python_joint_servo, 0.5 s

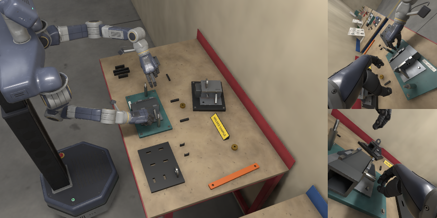R joints 81 -30 -47 121 20 -50 -48, 449 -260 51, 42 -5 -91, 90 -10 42, 3, tips 15 36 125, 24 55 126, 7 53 126, -10 40 66, -21 39 60. L joints 7 77 -69 67 87 -68 -47, 537 -99 178, 21 -3 -98, 11 99 0, 73, tips 15 -3 124, 24 -91 125, 6 -91 126, -10 -40 66, -21 -39 60. Torso joints 581. Base. Camera 141 -1102 1197, 28 59 -76, 90 -43 0
right.servo_j([1.407, -0.517, -0.817, 2.104, 0.349, -0.866, -0.831])
right.gripper.move(0.003)
right.move_thumb(0.015, 0.036, 0.125)
right.move_index(0.024, 0.055, 0.126)
right.move_middle(0.007, 0.053, 0.126)
right.move_ring(-0.010, 0.040, 0.066)
right.move_little(-0.021, 0.039, 0.060)
left.servo_j([0.128, 1.349, -1.208, 1.170, 1.513, -1.194, -0.816])
left.gripper.move(0.073)
left.move_thumb(0.015, -0.003, 0.124)
left.move_index(0.024, -0.091, 0.125)
left.move_middle(0.006, -0.091, 0.126)
left.move_ring(-0.010, -0.040, 0.066)
left.move_little(-0.021, -0.039, 0.060)
torso.move(0.581)
base.move(0.000, 0.000, 0.000)

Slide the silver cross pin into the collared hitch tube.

right.servo_j([1.402, -0.528, -0.822, 2.108, 0.336, -0.858, -0.827])
right.gripper.move(0.000)
right.move_thumb(0.015, 0.048, 0.122)
right.move_index(0.023, 0.047, 0.124)
right.move_middle(0.006, 0.047, 0.124)
right.move_ring(-0.010, 0.040, 0.064)
right.move_little(-0.021, 0.039, 0.057)
left.move_thumb(0.015, -0.003, 0.125)
